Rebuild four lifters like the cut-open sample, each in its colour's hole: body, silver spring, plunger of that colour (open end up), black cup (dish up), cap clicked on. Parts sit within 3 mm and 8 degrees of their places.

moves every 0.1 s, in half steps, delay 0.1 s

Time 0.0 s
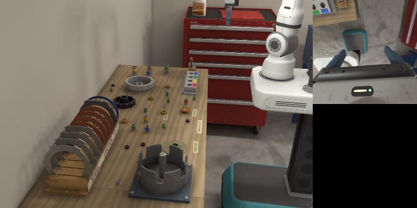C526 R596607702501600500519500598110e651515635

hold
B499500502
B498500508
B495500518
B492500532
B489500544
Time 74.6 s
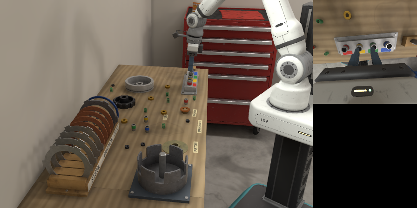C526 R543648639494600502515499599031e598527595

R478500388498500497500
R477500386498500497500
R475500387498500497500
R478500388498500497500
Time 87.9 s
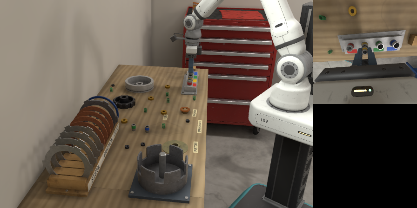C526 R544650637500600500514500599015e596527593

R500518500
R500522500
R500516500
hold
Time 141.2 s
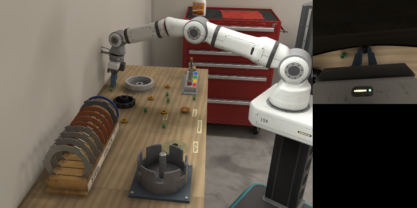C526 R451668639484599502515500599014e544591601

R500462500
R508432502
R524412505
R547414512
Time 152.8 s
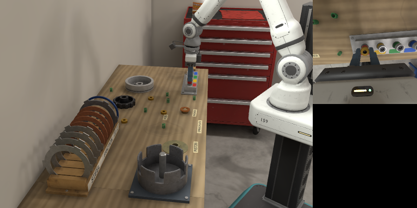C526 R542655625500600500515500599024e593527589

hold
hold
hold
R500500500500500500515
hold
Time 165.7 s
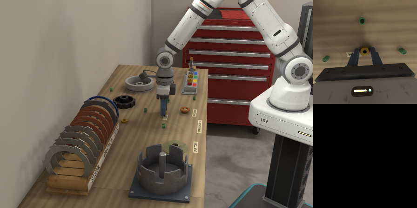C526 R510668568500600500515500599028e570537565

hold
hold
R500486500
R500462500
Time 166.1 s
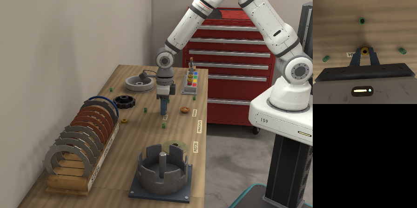C526 R510667568500600500515500599024e570537565

R504432507
R510412522
R520416546
R531436572
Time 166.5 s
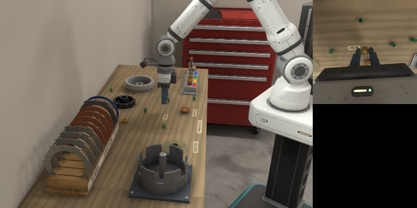C526 R511654570500600500515500599024e577532565

R541464592
R546484601
R548496604
R546500605
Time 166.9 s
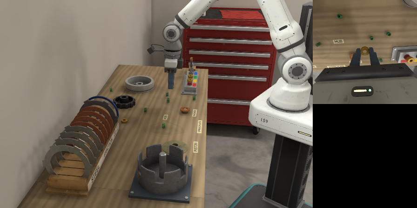C526 R519647588500600499515501599024e586527572

R546500605
R547502603
R547500603
R545500604
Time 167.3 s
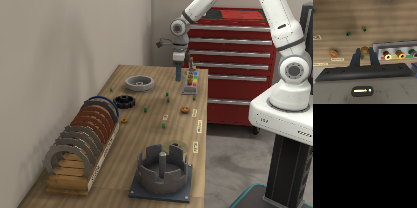C526 R528647609500600499515501599024e591526580

R546500605
R548500604
R547500603
R545500604
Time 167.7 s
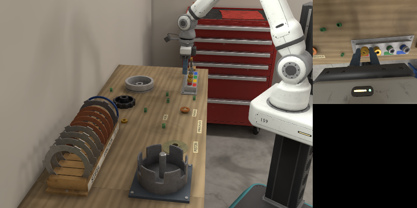C526 R537647630500600499515501599024e594527589

R542500594
R535500579
R524500553
hold
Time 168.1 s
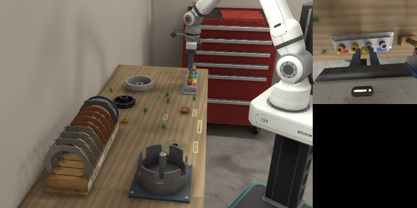C526 R545647648500600499515501599024e596529598

R503500505
hold
hold
R500512500
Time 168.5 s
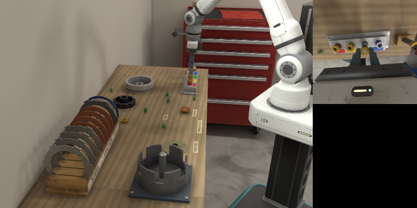C526 R546647650500600500515500599024e596529599

R499524498
R499530498
R499526498
R500518500
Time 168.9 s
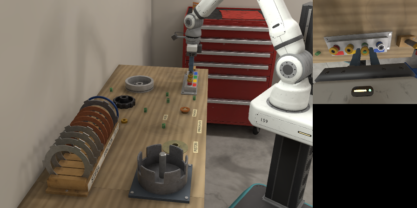C526 R546652649500600500515500599024e595530600

R500514500
R500514500
R500516500
R498518501
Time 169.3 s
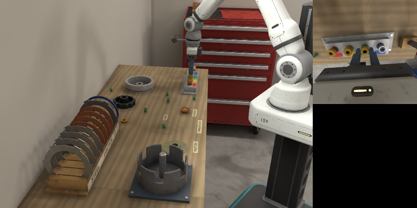C526 R546655649500600500515500599024e594532602

R500520500
R500522500
hold
hold
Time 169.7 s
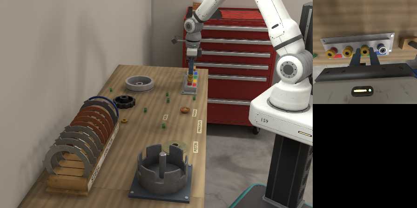C526 R546656649499600500515500599024e593532602

R500518500
hold
R500510500
R500496500
R500490500
R500488500
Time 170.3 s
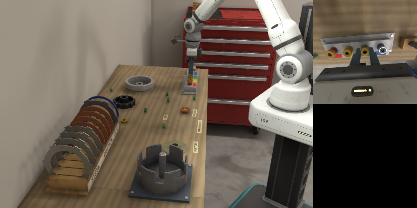C526 R546656649500600500515500599024e593532602

hold
hold
hold
R500504500
R500508500
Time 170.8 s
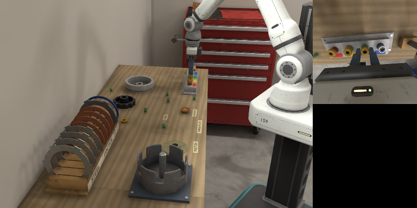C526 R546654649500600500515500599024e594532602

R500508500
hold
hold
R500498500500500500515
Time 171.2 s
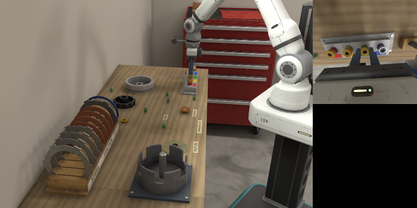C526 R546656649500600500515500599024e593532602

hold
hold
R500500500
hold
hold
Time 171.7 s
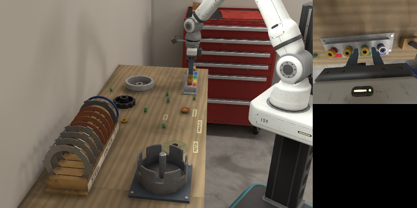C526 R546655649500600500515500599039e593532602

R499496498
R496474493
R487454482
R464454451
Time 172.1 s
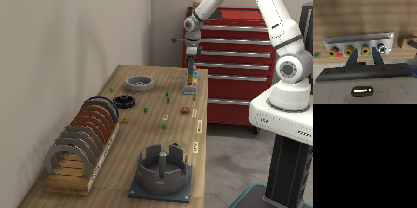C526 R545653649500600500515500599039e594532601

R441474423
R427490404
R426498402
R426498402
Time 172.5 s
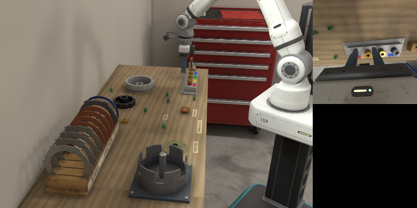C526 R534648633500600500515500599039e592529593

R424500403
R424500403
R426500402
R426500402
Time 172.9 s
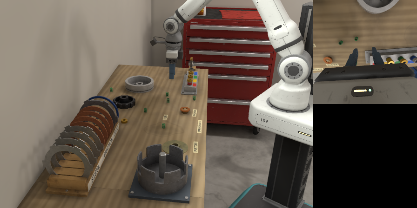C526 R519647614500600500515500599039e586530585

R426500402
R426500402
R427500404
R427500404
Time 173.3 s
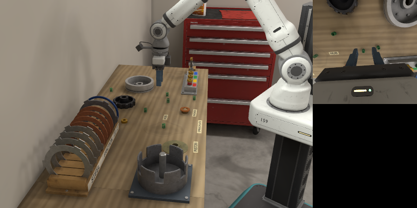C526 R505647594500600500515499599039e578533577

R427500404
R426500402
R426500402
R426502402
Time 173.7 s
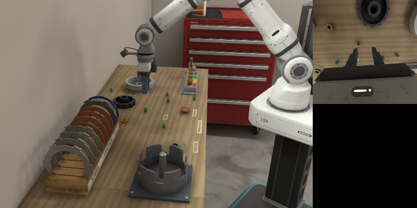C526 R490647575500600501515499599039e569538569

R427506404
R430522409
R435540418
R454558441
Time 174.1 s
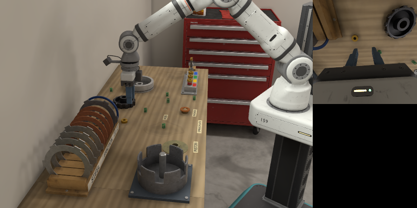C526 R476650556500600501515499599039e560547560

R476562468
R494542490
R499516498
hold
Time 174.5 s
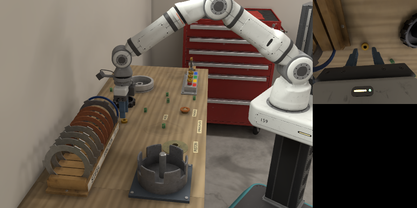C526 R471660549500600500515500599039e552556556

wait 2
R499520503
R499538503
R499542503
R500528500
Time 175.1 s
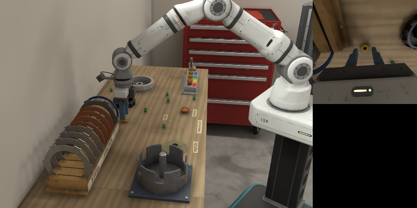C526 R471664550500600500515500599039e551558556

R500512500
R500506500
hold
hold
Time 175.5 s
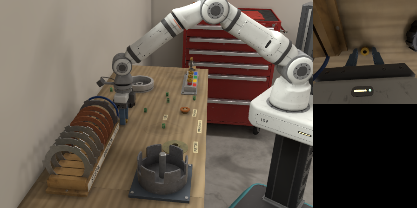C526 R471668550500600500515500599039e550560556

hold
R500500500500500500461
hold
hold
hold
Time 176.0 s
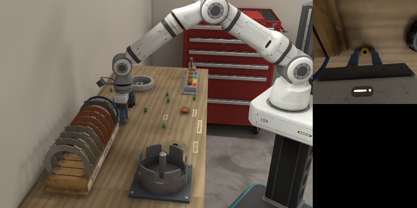C526 R471668550500600500515500599027e550560556

hold
hold
R500484500
R500460500
R507430508
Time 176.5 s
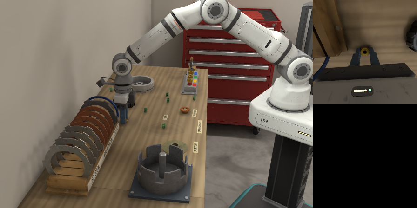C526 R471667550500600500515500599024e550559556

R515410521
R530414543
R546436566
R559466584
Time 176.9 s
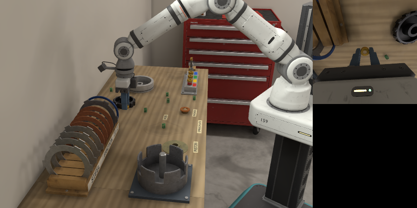C526 R474652554499600500515500599024e557550558

R563484591
R565496594
R565500594
R567500593
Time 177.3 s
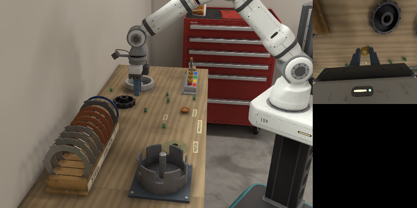C526 R484647569500600500515500599024e566541566

R567498593
R565500594
R565500594
R565500594
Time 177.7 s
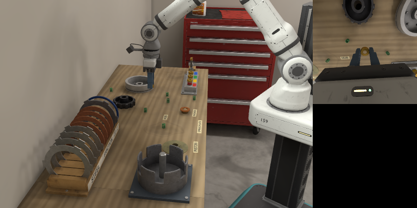C526 R499647590500600500515500599024e573535575

R567498593
R565498594
R565500594
R565500594
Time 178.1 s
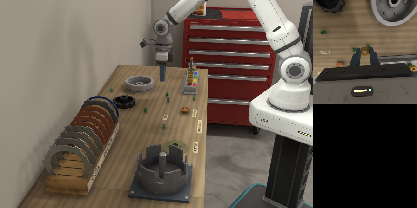C526 R511647609500600500515501599024e581532582

R567500593
R564500592
R564500592
R565500594
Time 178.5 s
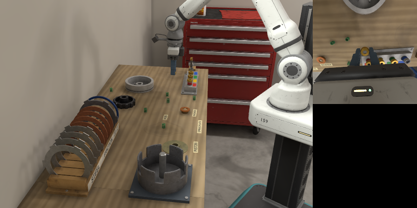C526 R524647628500600499515501599024e587531590

R567498593
R565500594
R565500594502500499500
R560500585
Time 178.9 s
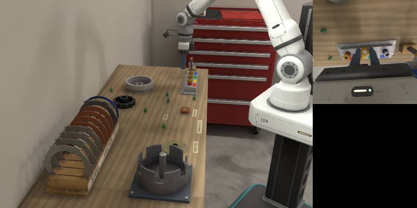C526 R537647646500600499515501599024e592531598

R551500570
R535500547
R516500523
hold
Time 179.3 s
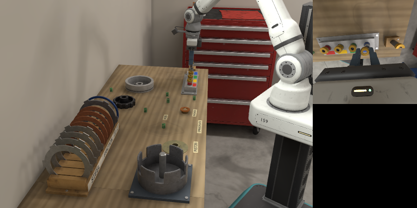C526 R547647661500600500515500599024e596532605

hold
hold
hold
R500512500
R500526500
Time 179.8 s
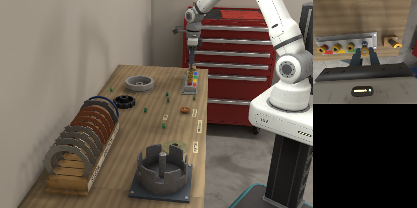C526 R547647662500600500515500599024e596532605

R500532500
R500526500
R500518500
R500514500
